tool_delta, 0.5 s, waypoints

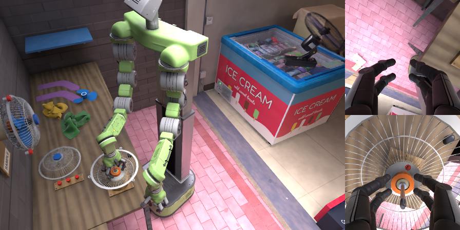R -313 1071 719, 0 100 1, 70 0 72, 49, tips 19 -32 146, 18 32 146, -18 33 147, -18 -33 146. L -78 1072 528, 0 100 1, -78 -1 63, 30, tips 18 23 147, 18 -23 147, -18 -23 146, -18 23 147. Base. Camera 1196, 0 68 74, 100 0 0

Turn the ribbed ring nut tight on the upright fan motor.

R500500503501500454474t500510500i500488500m500488500r500511500 L500500500500500500501t500500500i500500500m500500500r500500500 B500500500
